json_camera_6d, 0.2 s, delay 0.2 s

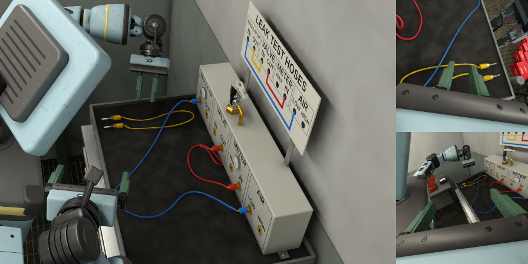R -196 82 971, -2 -43 90, 99 12 8, 110. L -154 -102 1550, -12 99 0, -99 -12 3, 31. Camera 1072, 9 -74 -67
{"right": {"position": [-0.196, 0.082, 0.971], "rotation": [0.137, -0.896, -0.423, 0.990, 0.115, 0.076], "gripper": 0.110}, "left": {"position": [-0.154, -0.102, 1.550], "rotation": [-0.025, 0.000, -1.000, -0.993, -0.119, 0.025], "gripper": 0.031}}

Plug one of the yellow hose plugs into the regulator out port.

{"right": {"position": [-0.195, 0.081, 0.971], "rotation": [0.137, -0.895, -0.424, 0.990, 0.115, 0.076], "gripper": 0.110}, "left": {"position": [-0.169, -0.092, 1.555], "rotation": [-0.238, -0.043, -0.970, -0.921, -0.307, 0.240], "gripper": 0.031}}
